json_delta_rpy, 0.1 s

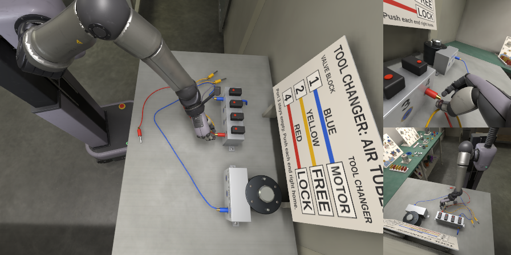R 508 -410 53, 53 -15 -84, -27 -96 0, 4, tips 13 27 104, 13 51 106, 6 36 59, -8 35 51. Base. Camera 342 -598 705, 14 33 -93, 97 -25 5

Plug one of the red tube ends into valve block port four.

{"arm": {"position": {"x": -13.6, "y": 5.6, "z": 11.5}, "rotation": {"roll": 0.1, "pitch": -0.1, "yaw": -4.0}, "grip": 0.21, "index": {"index_x": -0.2, "index_y": -1.1, "index_z": -0.5}}}
